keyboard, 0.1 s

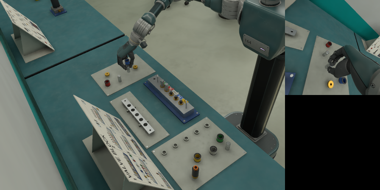R -171 858 1063, 0 100 0, -97 0 -22, 10, tips 15 32 125, 24 58 125, 6 56 125, -10 41 60, -22 40 55. Base. Camera 1733, -8 71 70, 99 11 0

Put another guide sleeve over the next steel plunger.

> d1 r9 s2 x10
